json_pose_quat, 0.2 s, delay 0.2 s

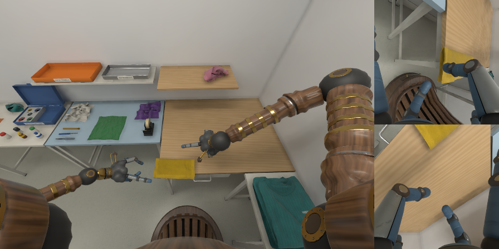R 536 -118 988, 47 6 -88, 87 12 47, 44, tips 0 -32 179, 145 0 158, 0 32 179, -146 0 157. L 433 309 848, 39 -63 -67, 69 -28 66, 45, tips 0 32 179, 146 0 157, 0 -32 179, -146 0 157. Base. Head 0 52. Camera 109 2 1730, 61 0 -79, 0 -100 0
{"right": {"position": [0.536, -0.118, 0.988], "rotation": [0.160, 0.636, 0.733, 0.182], "gripper": 0.044, "thumb": [0.000, -0.032, 0.179], "index": [0.145, 0.000, 0.158], "middle": [0.000, 0.032, 0.179], "ring": [-0.146, 0.000, 0.157]}, "left": {"position": [0.433, 0.309, 0.848], "rotation": [0.404, 0.801, 0.442, 0.019], "gripper": 0.045, "thumb": [0.000, 0.032, 0.179], "index": [0.146, 0.000, 0.157], "middle": [0.000, -0.032, 0.179], "ring": [-0.146, 0.000, 0.157]}, "base": [0.000, 0.000, 0.000], "head": [-0.001, 0.909]}

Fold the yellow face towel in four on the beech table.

{"right": {"position": [0.599, -0.134, 1.043], "rotation": [0.158, 0.649, 0.724, 0.175], "gripper": 0.045, "thumb": [0.000, -0.033, 0.179], "index": [0.146, 0.000, 0.158], "middle": [0.000, 0.033, 0.179]}, "left": {"position": [0.441, 0.310, 0.847], "rotation": [0.434, 0.824, 0.363, 0.018], "index": [0.146, 0.000, 0.158], "middle": [0.000, -0.033, 0.179], "ring": [-0.145, 0.000, 0.158]}, "head": [0.000, 0.909]}
